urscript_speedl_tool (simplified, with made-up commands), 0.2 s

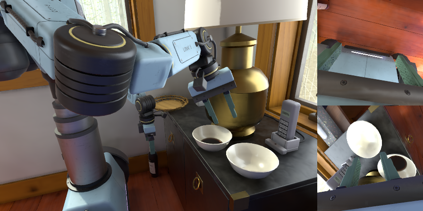R 163 233 480, 37 93 -6, -91 37 16, 40. L -83 498 775, 0 100 0, 23 0 -97, 110. Camera 955, -3 36 93, 100 8 0

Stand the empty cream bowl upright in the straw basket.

right: speedl(in_tool([0.000, 0.033, 0.081, 0.00, 0.00, 0.00]), a=5)
right: rq_move(161)
left: speedl(in_tool([-0.001, 0.001, 0.088, 0.00, 0.00, 0.00]), a=5)
left: rq_move(0)
